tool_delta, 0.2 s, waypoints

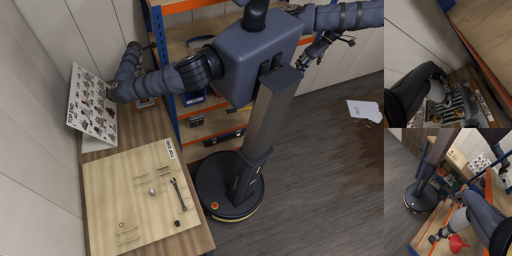R 576 893 955, 0 100 0, -88 0 -47, 96, tips 15 -12 123, 21 106 124, 4 106 125, -13 107 122, -28 104 102. L -333 946 1060, 0 100 0, 42 0 -91, 17, tips 15 -25 124, 15 -69 126, 7 -44 74, -10 -40 66, -21 -39 60. Base. Camera 1135, -3 83 55, 100 4 0

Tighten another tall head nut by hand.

R500500500500500499500t500500500i500500500m500500500r500500500 L500500500500500500498t500498500i500503500m500500500r500500500l500499499 B500500500
